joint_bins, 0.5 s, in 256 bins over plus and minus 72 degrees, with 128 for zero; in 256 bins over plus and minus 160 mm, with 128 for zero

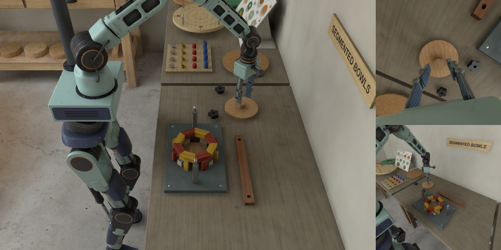R joints -23 54 -13 82 15 46 50, 593 153 81, 1 0 -100, -71 -71 -1, 52. Torso joints 440. Base. Camera 367 -1033 1042, -1 72 -69, 100 0 0

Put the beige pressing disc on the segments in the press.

128 132 129 127 129 125 128 96 128 128 128 128
